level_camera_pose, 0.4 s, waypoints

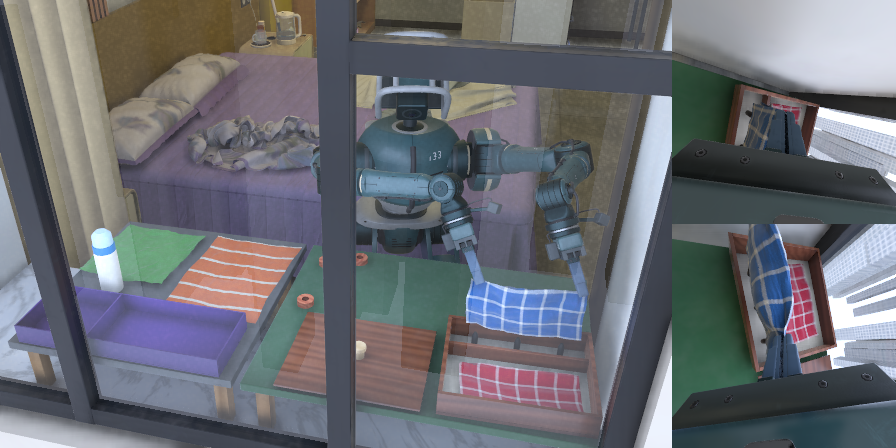R 296 869 1237, 31 79 -53, -18 -50 -85, 2. L 503 867 1185, 26 80 -54, -20 -50 -84, 2. Base. Camera 1053, -1 51 86, 100 1 0
R574717559531579447482450415002 L626717546526580446480450416002 B500500500

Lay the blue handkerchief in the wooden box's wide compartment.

R567722532525551418489417445000 L619722520519552417488417446000
